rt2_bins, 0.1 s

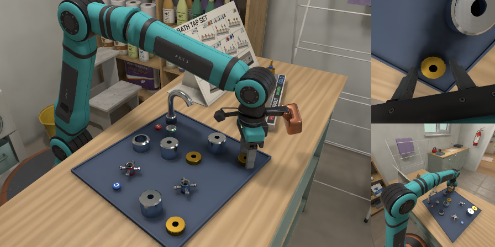R 720 -354 28, -1 0 -100, -11 99 0, 60. Base. Camera 567 -1077 652, -2 82 -58, 100 2 -1

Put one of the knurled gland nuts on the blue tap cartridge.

0 128 128 128 128 128 128 116 128 128 128
